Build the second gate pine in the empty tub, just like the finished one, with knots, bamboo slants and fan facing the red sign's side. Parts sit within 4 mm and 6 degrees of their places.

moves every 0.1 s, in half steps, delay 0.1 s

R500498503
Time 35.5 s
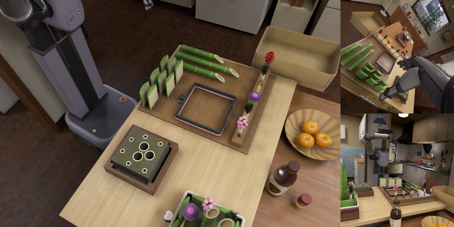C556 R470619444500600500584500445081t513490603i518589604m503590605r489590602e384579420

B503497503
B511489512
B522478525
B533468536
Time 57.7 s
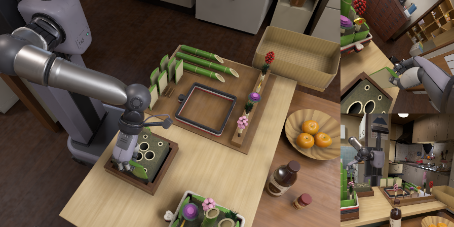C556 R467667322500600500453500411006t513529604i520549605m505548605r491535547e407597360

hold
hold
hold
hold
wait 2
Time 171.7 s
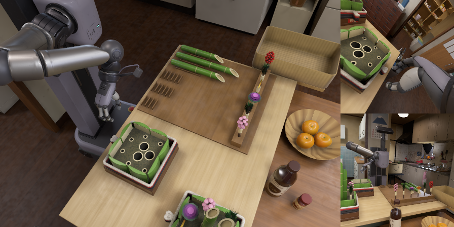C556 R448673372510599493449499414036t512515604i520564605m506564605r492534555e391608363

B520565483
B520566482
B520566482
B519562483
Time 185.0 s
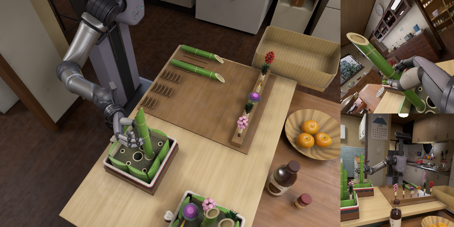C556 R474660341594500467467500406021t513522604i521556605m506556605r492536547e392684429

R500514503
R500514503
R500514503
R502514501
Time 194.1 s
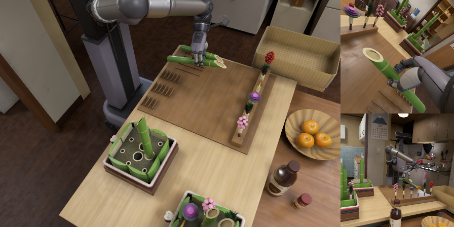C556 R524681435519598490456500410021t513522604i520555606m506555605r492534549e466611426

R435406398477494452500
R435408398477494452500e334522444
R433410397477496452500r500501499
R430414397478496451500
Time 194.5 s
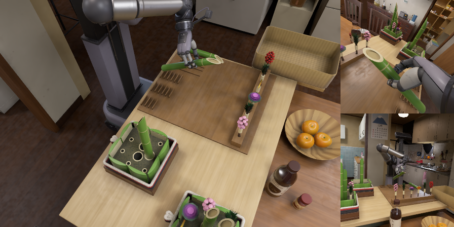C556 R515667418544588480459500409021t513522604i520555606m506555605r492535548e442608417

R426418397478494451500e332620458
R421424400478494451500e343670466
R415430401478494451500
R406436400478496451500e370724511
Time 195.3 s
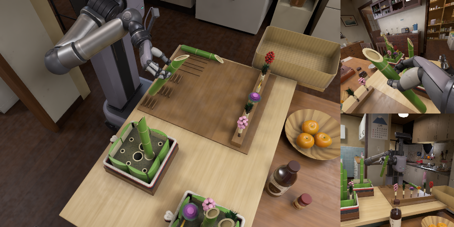C556 R491643387582548470465501406021t513522604i520555606m506555605r492536547e397656413

R380478396481498450500
R388488388480498449500
R402496382481498450500
R433504380484498460500e486532537
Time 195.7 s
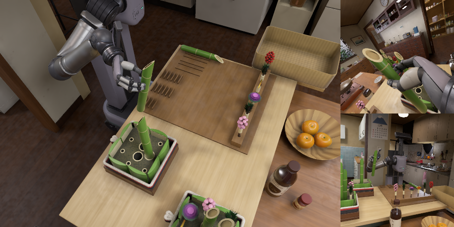C556 R474638371592522468467501405021t513522604i520555606m506555605r492536547e388678428

R468514385487498469500e499504504
R503540412
R527564443
R528576473e508518506
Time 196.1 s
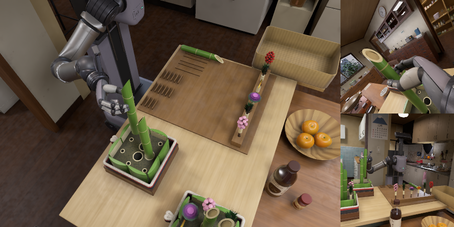C556 R466639353595502469469500405021t513522604i520555606m506555605r492536547e387682432

R521574491t504525492e500516514
R510554500e494508513
hold
hold
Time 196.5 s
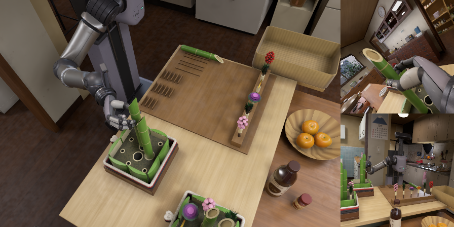C556 R469650349595501468468499405021t514522605i520555606m506555605r492536547e388684433

hold
hold
R502498501
hold
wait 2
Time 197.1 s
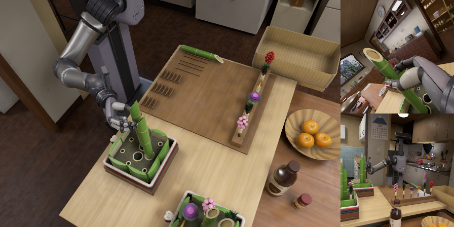C556 R469652349595501468468499405021t514522605i520555606m506555605r492536547e387684434

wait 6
R500502500498498499500
R500504500498496499500
R498506499498494499500
R498504499497494500500
R500504500
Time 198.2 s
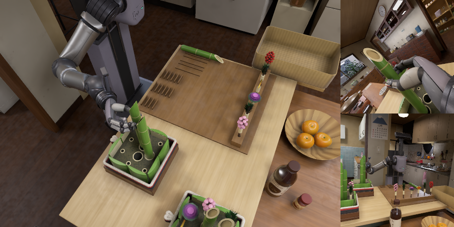C556 R469653349595500470470499405021t514522605i520555606m506555605r492536547e386684434

R502504501
R502508501
R502510501t502525491m498488495
R502512501
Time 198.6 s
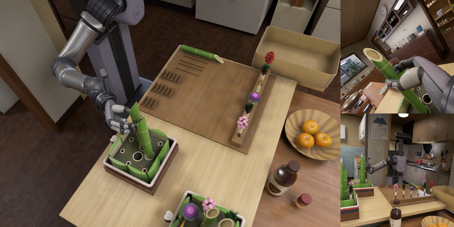C556 R469654349596500472472498404021t514522605i520555606m506555605r492536547e386683434

R502514501
R502514501
R502514501
R502514501
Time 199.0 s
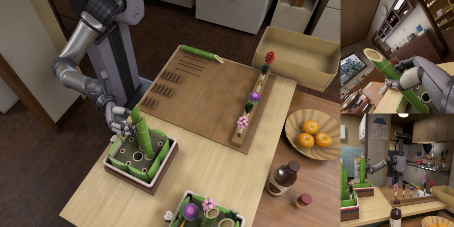C556 R469656349596500472472498404021t514522605i520555606m505555605r492536547e386684435

R500514503
R500514503
R500514503501500498500
R502514501
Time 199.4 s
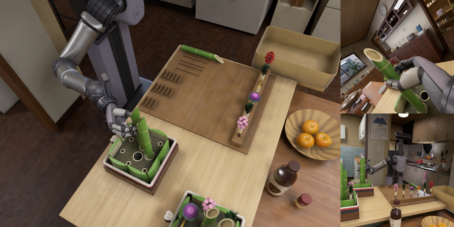C556 R469658349596500472472498404021t514522605i519555606m504555605r492536547e386685436

R502514501
R502514501
R502514501
R503514502t501525491
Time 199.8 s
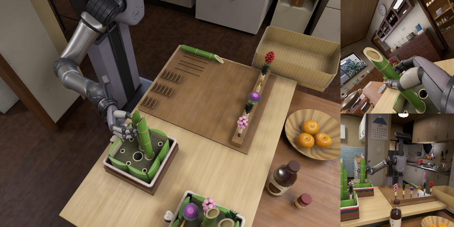C556 R469661349596499472472499404021t514522605i519555606m504555605r492536547e386686436

R503514502
R503514502
R500514503
R500514503
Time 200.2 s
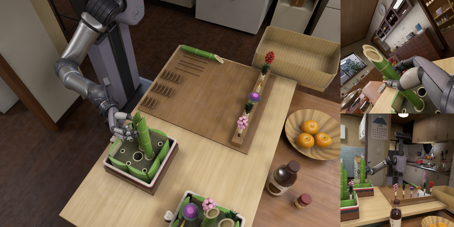C556 R469663349596499472472499404021t513522605i519555606m504555605r492536547e387687437

R502514501
R502514501501500498500
R502514501
R502514501
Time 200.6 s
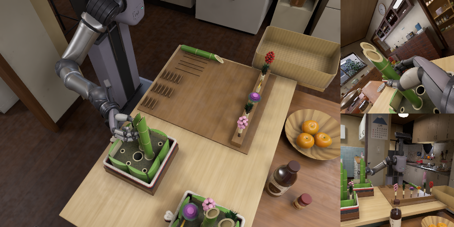C556 R469666349596499472472499404021t513522605i519555606m504555605r492536547e387688438

R502514501
R502514501
R500514503
R500512503
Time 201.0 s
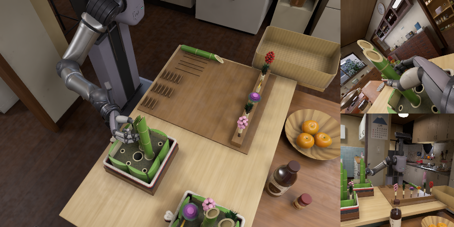C556 R469668349596499472471500404021t513522605i519555606m504555605r492536547e387689439

R500510503
hold
R502504501
hold
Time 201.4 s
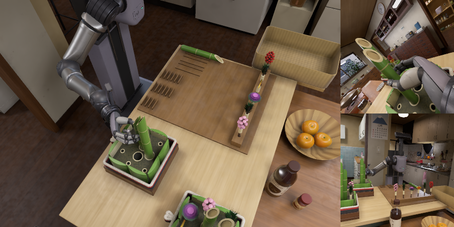C556 R469669349596499472472499404021t513522605i519555606m504555605r492536547e387690439

hold
Rt501520493i499489496m500491496
R502502501500500500500t500508498i500496499m500496499
Rt500499500i500501500m500501500
Rt500498500i500502500m500502500
Rt500497500i499503500m500503500
Rt499497500i499504500m500504500
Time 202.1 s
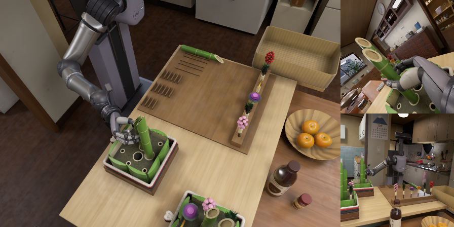C556 R469670349596498472472499404026t513519605i520557606m505557606r492536547e388690440

Rt499495500i500506500m500506500r500499503
Rt500497500m500504500r500499504
Rt500499500i501502500r500499505
Rr500499505
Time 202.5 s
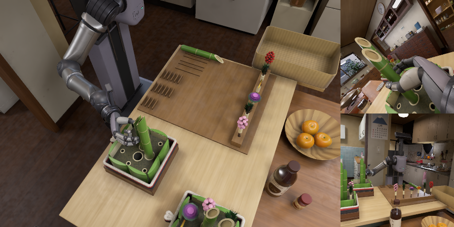C556 R469670349596498472472499404035t513515605i520563606m505562606r492535550e388690440

R499498502r500499504
R474494513500500503500
R448488529503502507500
R461486563505502518500r500500501e446476545
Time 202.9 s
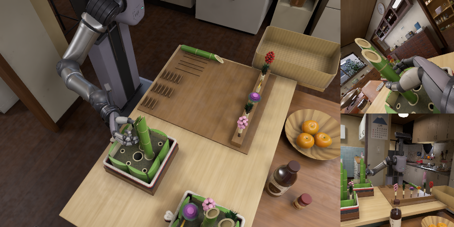C556 R467670350596499472472499404035t513515605i520563606m505563606r492534555e387690440

R497486595508504530500e452476540
R549490615511504540500e469470513
R584494620513506544500e487464476
R608500615515506545500e514460434
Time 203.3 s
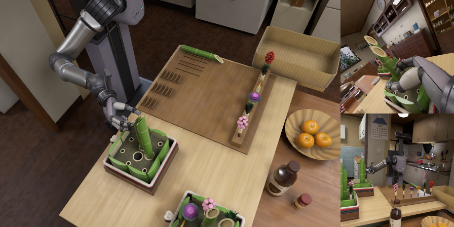C556 R467669363594515470470499405035t513515605i520563606m505563606r492534556e379686446

R622506605515506545500e542450398
R632510597515506545500e571426364
R634514591515504545500
R621514585515506542500
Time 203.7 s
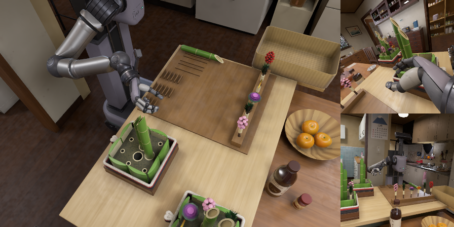C556 R486670379587538470467500405035t513515605i520563606m505563606r492534556e384679433

R599514574511506540500
R584512569509506536500e628270404
R577512571509506536500e651258442
R579514582511506537500
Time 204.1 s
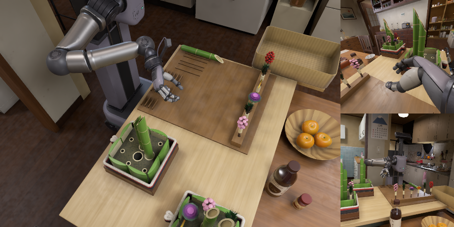C556 R501673391577557471465500406035t513515605i520563606m505563606r492534556e401653411

R585516599512506538500
R590520619516506540500
R587522634517506541500
R579524646519504543500
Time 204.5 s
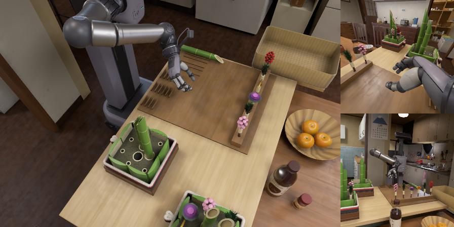C556 R513676404563573473461499408035t513515605i520563606m505563606r492534556e428621409

R572526651521504544500
R566526654521504547500
R563526654522506545500
R560526655522506545500e639514588
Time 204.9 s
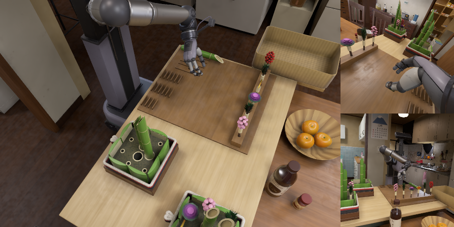C556 R524681427544588479459499409035t513515605i520563606m505563606r492534556e456612419

R559528653521506544500e628528592
R560528652522504545500e620540597
R558534648522504542500e610542609
R554542638523504540500e598544615
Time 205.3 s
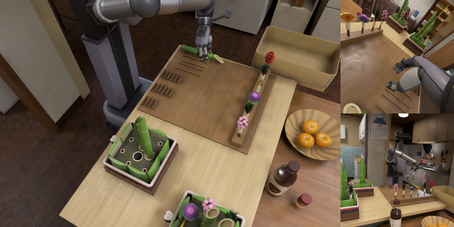C556 R533686449521597488456499410035t513515605i520563606m505563606r492534556e477615433

R544554614519504535500e580550602
R531562578515504528500
R516558543510502517500
R505540518
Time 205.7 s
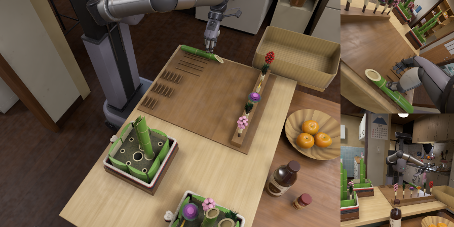C556 R539694467502600498454499411035t513515605i520563606m505563606r492534556e490622449

R501520506
hold
hold
R499500502500500500500
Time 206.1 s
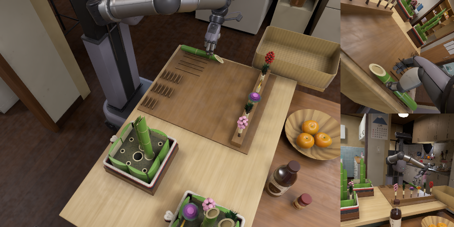C556 R540698468500600500454500411035t513515605i520563606m505563606r492534556e493626451

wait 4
R499516502
R496532502
R496546502
R498546503
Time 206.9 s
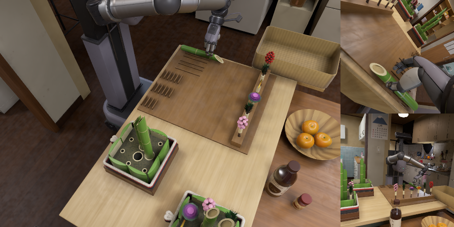C556 R539700468500600500454500411035t513515605i520563606m505563606r492534556e493627451

R499534502
hold
hold
Rt500505500i500494500m501495500
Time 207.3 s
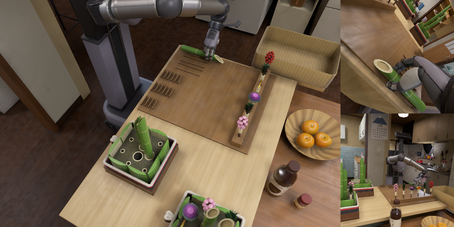C556 R539706468500600500454500411035t513515605i520563606m505563606r492534556e494630452

Rt500506500m501494500
Rt500506500i500493500m500497500
Rt500506500i500493500m500499499
Rt500504499i499497499m500496498
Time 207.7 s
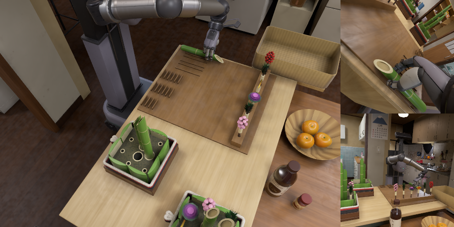C556 R539706468500600500454500411026t513520605i520557606m506561606r492534556e494630452

Rt501513497i499493498m500491497r500500498
Rt502521493i498489496m499486496
Rt502524491i498486495m499488496r500500497
R499494502t503524491i498485495
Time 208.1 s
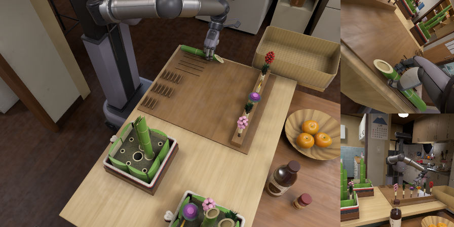C556 R539706468500600500454500411022t513522605i520556606m505557605r492534554e494630452

R497470500m500489496r500500498
R497440498r500500498
R492410487497498493500i498486496r500500498
R483394471493498485500
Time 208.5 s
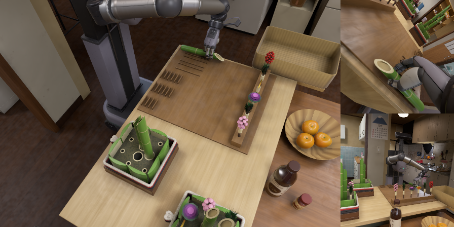C556 R539703468500600500454500411021t513523604i520556605m506556605r492534552e494628452

R469394444488496475500r500500498
R456404416485496470500
R445420393482496466500
R439434381482496463500r500501498
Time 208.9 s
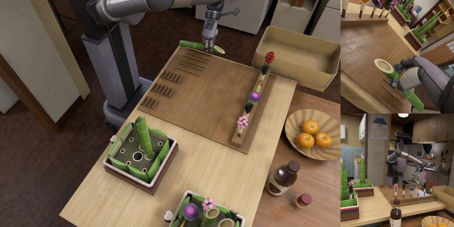C556 R536687461511599495455500411021t513523604i520556606m506556605r492534549e486616444

R438442376482496463500
R436444375482496463500
R438444373482498463500
R436446375482496463500t502523492r500501499
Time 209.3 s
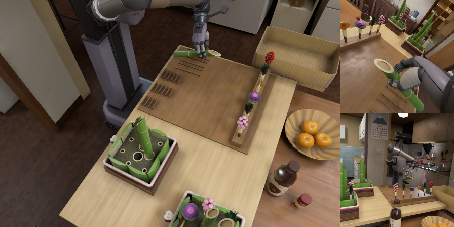C556 R528678442530594486457500410021t513523604i520556606m506557605r492535548e468607431

R436448375483496461500
R435448374480496462500
R434448375482496460500e338544435
R430448377483498461500e332568441
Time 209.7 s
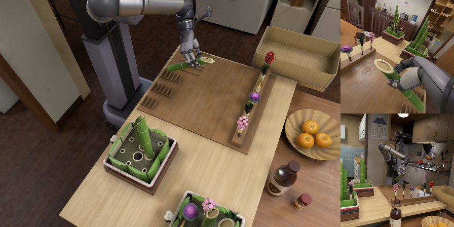C556 R519669421549585479459501409021t512523604i520556606m506556605r492536547e446606420

R423448383483496461500e325612443
R420450388483496461500e326666452
R413450395483496461500e331718469
R406454397483496461500e350742502
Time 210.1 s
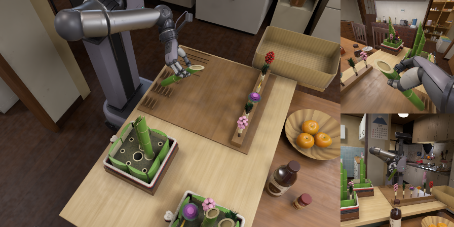C556 R508661402566571473462501408021t512523604i520556606m506556605r492536547e419620411

R395452399483498461500
R384454401483500461500
R375454407483502461500
R372456415484500460500
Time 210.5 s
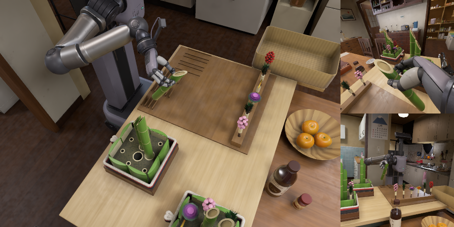C556 R494653387579553471465501406021t512523604i520556606m506556605r492536547e398655413

R369460418484500460500
R371462419484498460500
R377466411484498460500e462568586
R388470402484498460500e470540564
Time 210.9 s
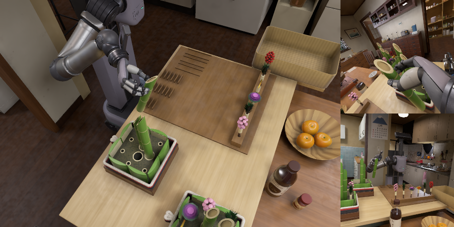C556 R475645374589533468466501406021t512523604i520556606m506556605r492536547e388679428

R407478386484498460500e484520537
R429486375484498460500e501510508
R469498373489498468500e519496477
R507510383492500477500e527484458
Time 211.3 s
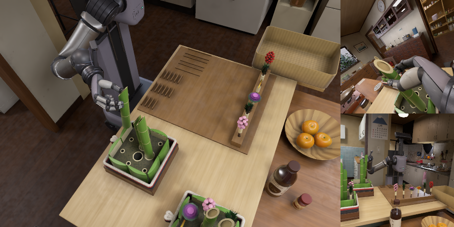C556 R460641358594511468468501405021t512523604i520556606m506556605r492536547e385684436

R536538413e518480464
R545564446e515492479
R537578475
R522574493498500499500
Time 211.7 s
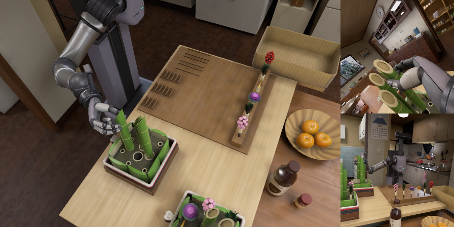C556 R461645342595501468468500405021t512523604i520556606m506556605r492536547e388682431

R510552500
hold
hold
hold
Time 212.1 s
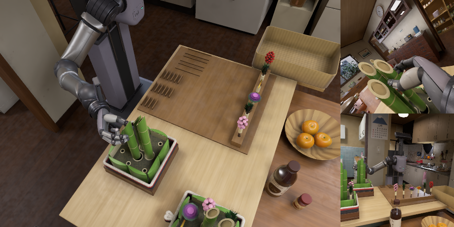C556 R464654341595500468468500405021t512523604i520556606m506556605r492536547e389684432

hold
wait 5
Rt504523491m499488495r499501500
hold
hold
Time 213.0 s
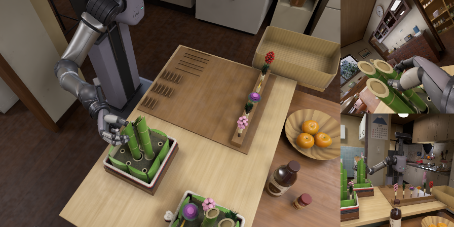C556 R464655341595500468468500405021t512523604i520556606m506556605r492536547e389684432

hold
R502500501502502501500
R504500501504504501500
R506500499506504499500e502498497
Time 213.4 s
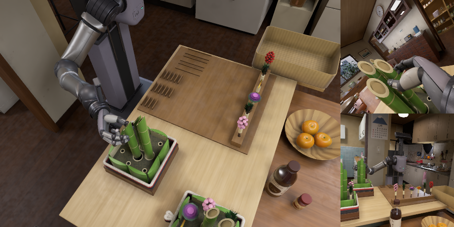C556 R464655341595500468468500405021t513522604i520556606m505556605r491536547e389684432

R504502501
R504504501e492488497
R503508502
R503510502t502523492
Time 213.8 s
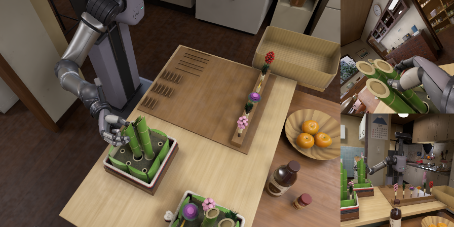C556 R464655340594501467467503406021t513522604i520556606m505556605r491536547e389684432

R502512501
R500514503
R500514503
R500516503
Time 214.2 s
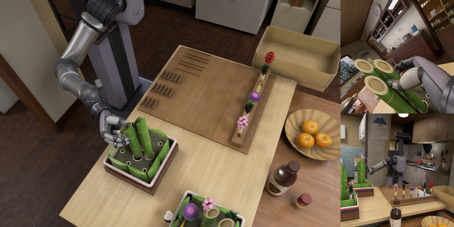C556 R465657340594500467467502406021t513522604i520556606m505556605r491536547e388684432

R503498500
hold
hold
hold
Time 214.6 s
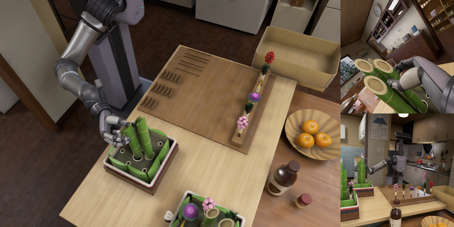C556 R464657341594500467467502406021t514522604i520556606m505556605r491536547e388684432

hold
hold
R502494501
R502490501t501523492
R502486501
